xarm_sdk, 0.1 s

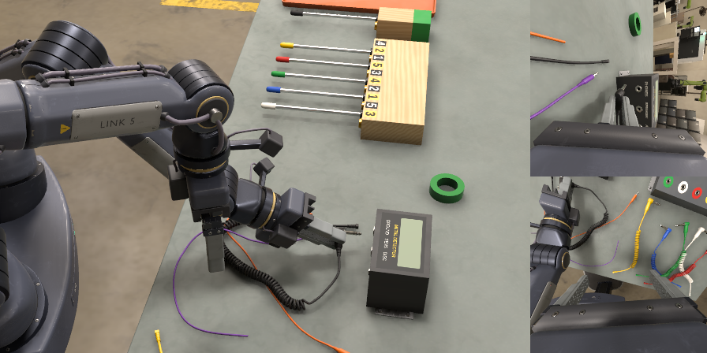R 387 -221 238, 0 0 -100, 0 -100 0, 110. L 606 -91 44, 84 -17 -51, 44 -35 83, 12. Camera 315 -1008 1022, 14 74 -66, 98 -20 -2
right.set_servo_cartesian([387.2, -220.8, 237.8, -179.9, 0.1, -0.1])
right.set_gripper_position(850)
left.set_servo_cartesian([606.0, -90.7, 44.5, 121.8, -12.7, 70.9])
left.set_gripper_position(92)

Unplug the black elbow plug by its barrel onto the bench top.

right.set_servo_cartesian([387.2, -220.9, 237.8, -180.0, 0.0, -0.1])
left.set_servo_cartesian([606.6, -90.5, 37.9, 129.7, -8.6, 73.5])
left.set_gripper_position(72)
